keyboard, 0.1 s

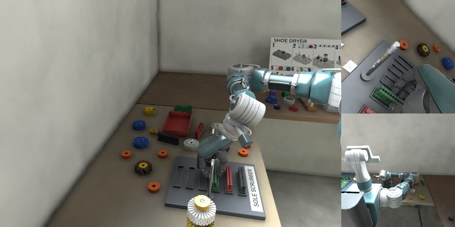R 135 485 563, 19 98 -1, -97 19 12, 11, tips 15 33 125, 23 60 125, 6 59 126, -11 43 56, -22 42 51. Base. Camera 538, 0 45 89, 100 -1 0

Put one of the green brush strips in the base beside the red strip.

> d2 f1 i1 j2 x11
